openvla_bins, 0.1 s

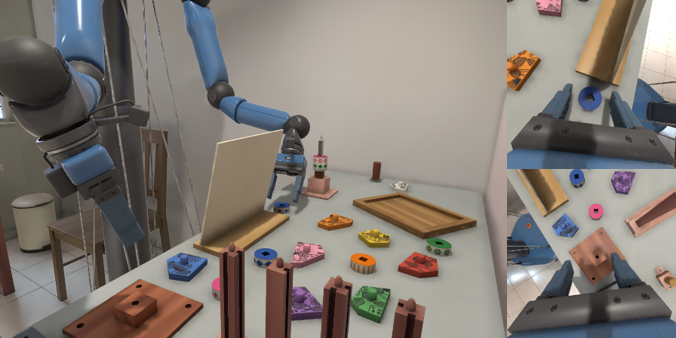R -187 79 463, 30 85 44, 58 20 -79, 70. L 82 77 924, -24 92 -31, -91 -11 40, 69. Base. Camera 346, 0 -97 -24

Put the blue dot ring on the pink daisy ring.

128 128 128 128 128 128 190 128 133 129 128 128 128 166 128 128 128
